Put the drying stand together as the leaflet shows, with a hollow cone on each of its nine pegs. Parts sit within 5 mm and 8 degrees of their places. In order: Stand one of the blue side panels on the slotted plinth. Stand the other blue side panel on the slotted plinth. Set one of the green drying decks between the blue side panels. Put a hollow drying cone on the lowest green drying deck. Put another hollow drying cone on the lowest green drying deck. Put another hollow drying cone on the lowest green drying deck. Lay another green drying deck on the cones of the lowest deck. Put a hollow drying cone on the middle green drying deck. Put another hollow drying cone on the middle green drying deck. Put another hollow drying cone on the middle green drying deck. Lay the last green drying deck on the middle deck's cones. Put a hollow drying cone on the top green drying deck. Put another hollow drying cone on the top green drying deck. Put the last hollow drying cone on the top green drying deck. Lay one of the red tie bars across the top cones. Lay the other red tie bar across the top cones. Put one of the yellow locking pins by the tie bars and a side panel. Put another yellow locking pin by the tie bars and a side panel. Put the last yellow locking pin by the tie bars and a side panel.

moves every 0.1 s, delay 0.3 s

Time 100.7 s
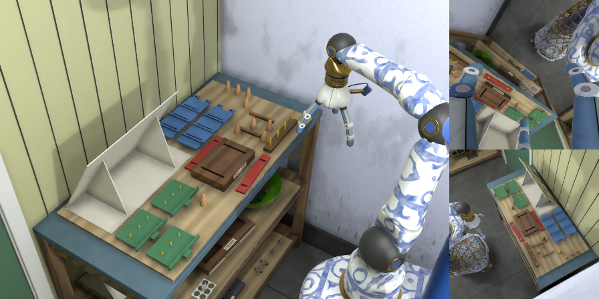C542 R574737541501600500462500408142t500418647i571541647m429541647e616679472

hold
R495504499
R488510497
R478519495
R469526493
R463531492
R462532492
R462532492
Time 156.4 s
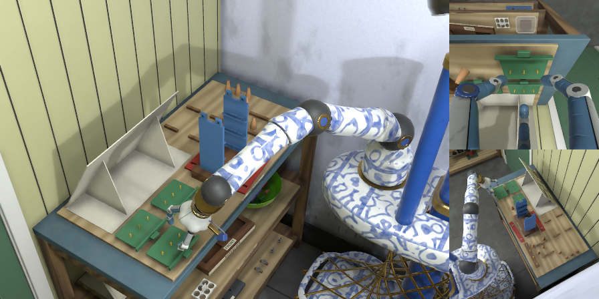C542 R473793492463589525415479451065t500460647i535520647m465520647e558719526

R500513500e501518501
hold
R500501500
hold
hold
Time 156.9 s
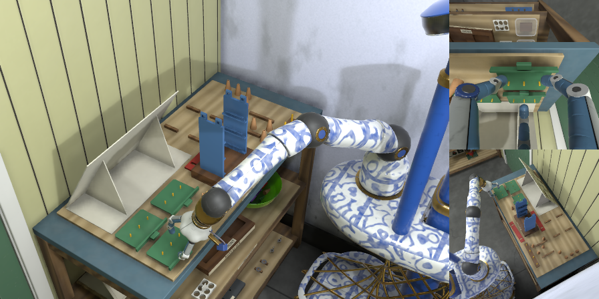C542 R473802492463589525415479451065t500460647i535520647m465520647e558729526

hold
Rt500504500i496498500m504498500
Rt500505500i495497500m505498500
R501500501t500505500m505497500
Rt500501500i499499500m501499500
Rt500505499i494496498m506496498
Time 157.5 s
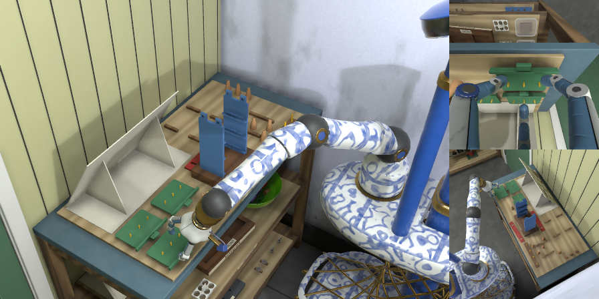C542 R473802492463589525415479451063t500460647i534520647m465520647e558728526

R500500500t500502500i498499500m502499500
Rt500504499i495497499m505497499
Rt500508498i490494497m510494497
Rt500500501i501501500m499501500
Rt500497501
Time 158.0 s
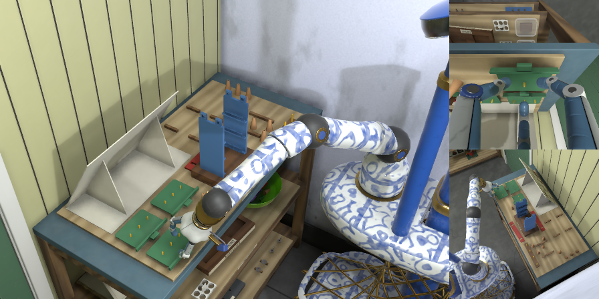C542 R473802492463589525415479452048t500467646i528516646m472516646e558728526

hold
hold
hold
hold
hold
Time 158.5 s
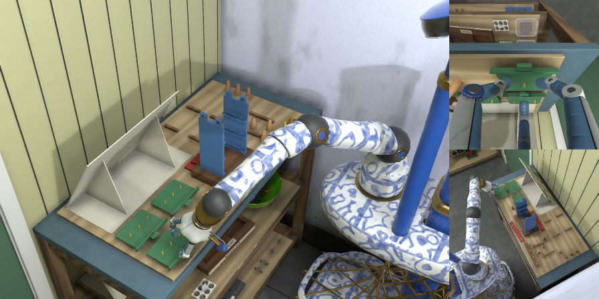C542 R473802492463589525415479452048t500468646i527516646m473516646e558728526

R500500499
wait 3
R500504500
R500510500
R500517500
R500520500
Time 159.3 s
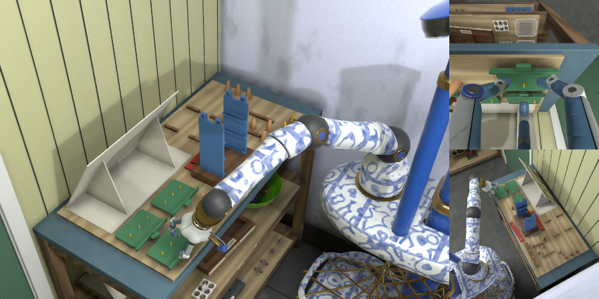C542 R473802492463589525415479451050t500467646i528516646m472516646e558728526

R501519500
R501514500
R500509500
R500506500
R500503500
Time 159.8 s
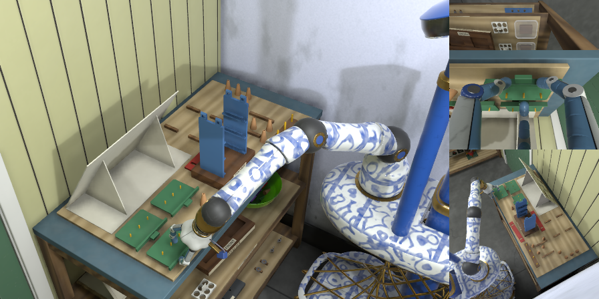C542 R473810492463589525415479452050t500467646i528516646m472516646e557731525

hold
hold
Rt500505500i497498500m503498500
hold
Rt500505500i497498500
R500500500t500505500i497498500m503498500
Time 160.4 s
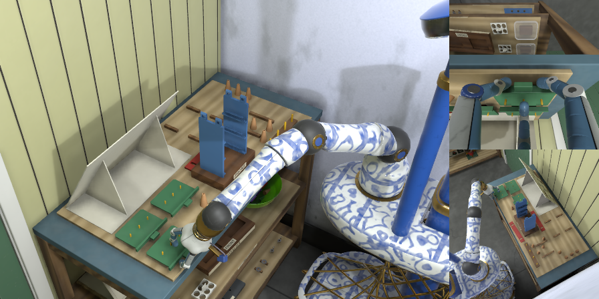C542 R473813492463589525415479452049t500467646i528516646m472516646e557732525

Rt500505500i497498500m503498500
Rt500505500i497498500m503498500
Rt500505500i497498500m503498500
Rt500499500i501500501m503498501
Rt500499500i501500500m503498501
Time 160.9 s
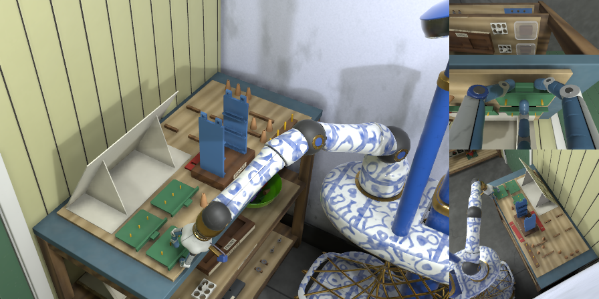C542 R473813492463589525415479452037t500476647i524514646m476514646e557732525

Rm504498501
Rm505497500
Rm505497500
Rm506497500
Rm505497500
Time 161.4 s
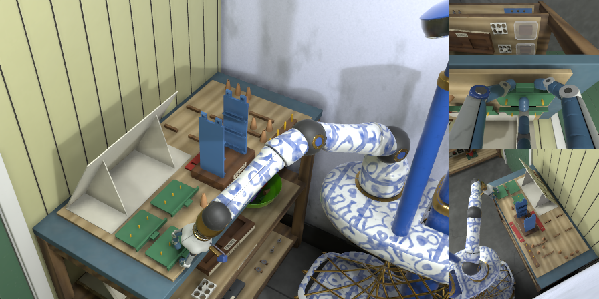C542 R473813492463589525415479452033t500476647i524514647m481511647e557732525

Rm506497500
Rm506497499
Rm506497499
Rm506497499
Rt500504499i496498499m505497497
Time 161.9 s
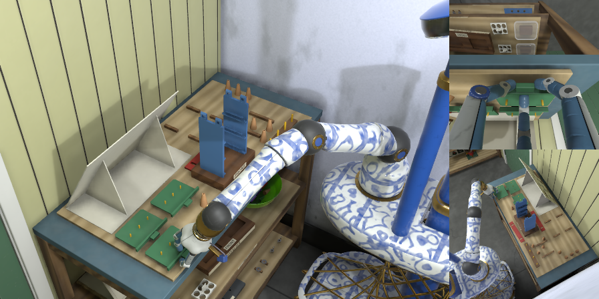C542 R473813492463589525415479452028t500476647i524514647m489506647e557732525

Rt500508497i491495497m510494494
Rt500512495i486492494m514492490
Rt500510496i489493495m512493492
Rt500508497i492495497m510494494
Rt500507497m509495495
